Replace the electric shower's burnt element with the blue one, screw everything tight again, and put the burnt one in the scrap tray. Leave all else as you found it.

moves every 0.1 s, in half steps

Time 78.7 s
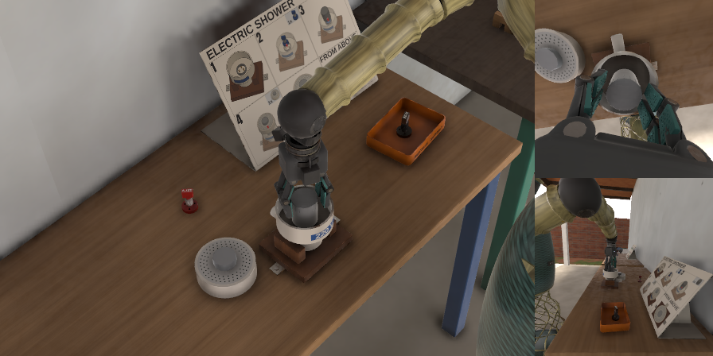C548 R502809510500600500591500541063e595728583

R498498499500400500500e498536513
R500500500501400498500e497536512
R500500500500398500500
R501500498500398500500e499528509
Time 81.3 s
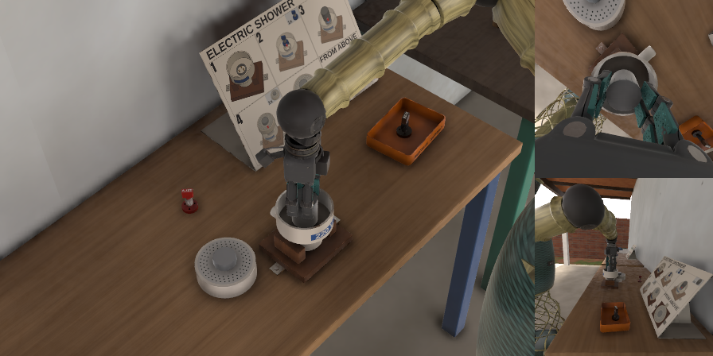C548 R502809510500600500532500595050e595736586

R501500498499606502500e503474492
R502500497499606502500e502468489
R502500497499606502500e502470489
R501500496499606502500
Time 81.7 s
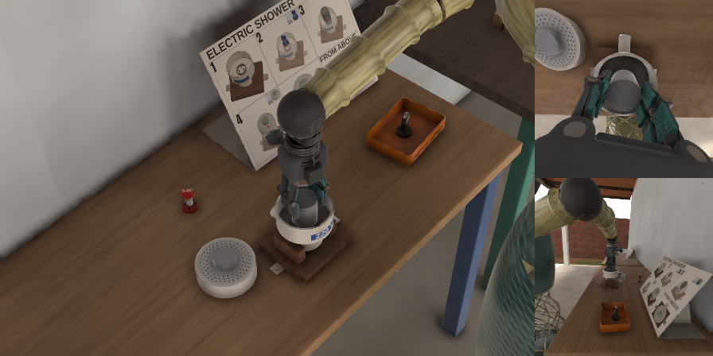C548 R502809510500600501590499543050e595730584

R501500496499606502500e503468488
R501498496499606502500
R499498497499606502500e503464485
R499498497499606502500e503464485
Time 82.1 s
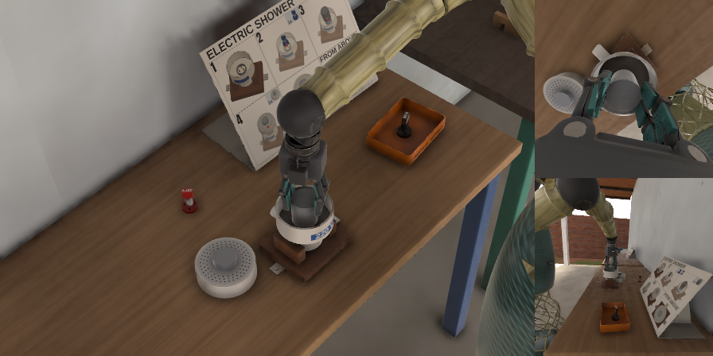C548 R502809511501600500594499465050e595722580

R498498496499604502500e501464484
R498498496500604500500e499462480
R498498496500606500500e500458476
R497498498502606501500e501456474
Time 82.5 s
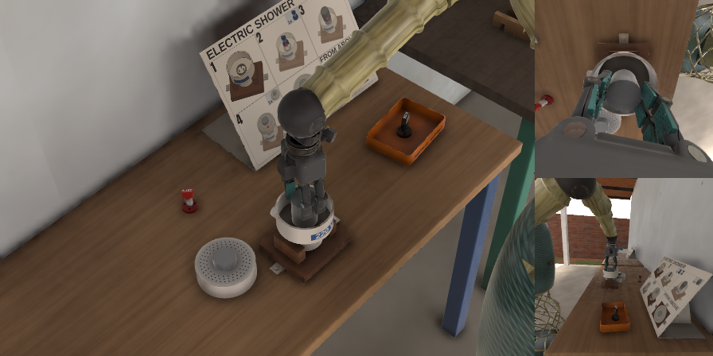C548 R502809510501600500540500408050e596714576

R497498498500606500500
R497498498500606500500e498450467
R497498498500606500500e498452467
R496498499500606500500e497452464
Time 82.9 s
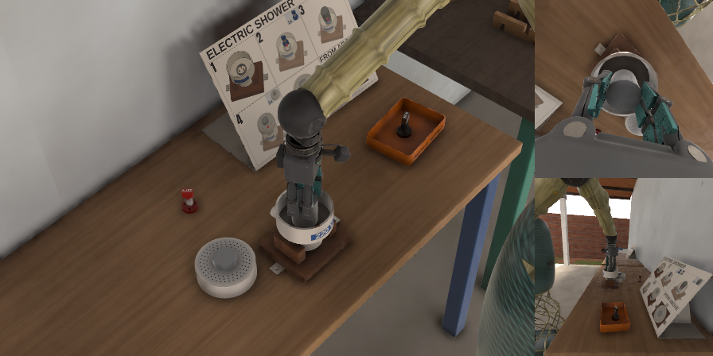C548 R502809510501600500462500407050e596704570

R496498499500606500500e496450459
R496498499500606500500e498448457
R497498501502604501500
R497498501502604501500e495444446
